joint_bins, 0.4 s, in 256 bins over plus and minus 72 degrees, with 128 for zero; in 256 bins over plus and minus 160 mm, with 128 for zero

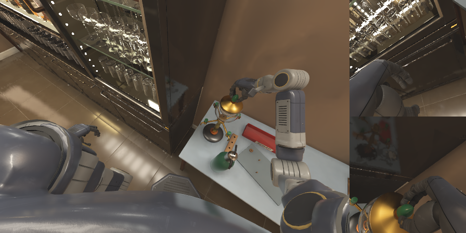R joints 38 42 -42 92 45 -86 -20, 543 -193 442, 0 0 -100, 81 59 0, 17, tips 15 30 123, 24 62 125, 5 62 124, -10 41 57, -22 41 51. L joints 89 7 -9 103 40 -107 -79, 232 462 325, 0 0 -100, -98 20 -1, 41, tips 15 -19 124, 24 -75 126, 6 -74 126, -10 -40 66, -21 -39 59. Torso joints 832. Base. Head 12 60. Camera 95 15 937, 49 10 -86, 21 -98 0

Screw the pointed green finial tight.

109 119 126 141 63 114 215 7 128 128 128 128 128 128 128 128 128 128 129 127 128 128 128 128 128 128 128 128 128 128 108 128 128 128 128 128 128 128 128 128 128 128 128 128 128 128 128 128 128 128 128 128
